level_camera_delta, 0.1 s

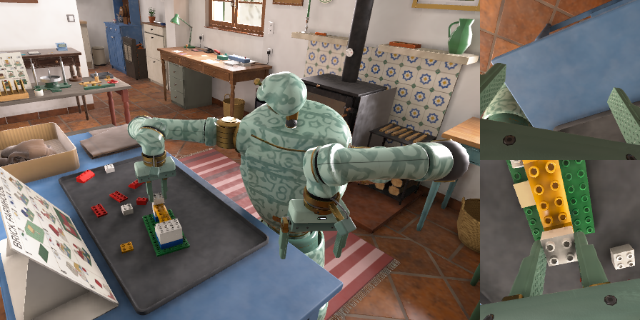R -233 566 827, 0 100 0, -89 0 -45, 30. L 172 481 516, -1 100 -1, -100 -1 -9, 110. Base. Camera 664, 2 46 89, 100 -4 0

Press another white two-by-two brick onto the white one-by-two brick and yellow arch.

R500504499500500500470 L500500500 B500500500
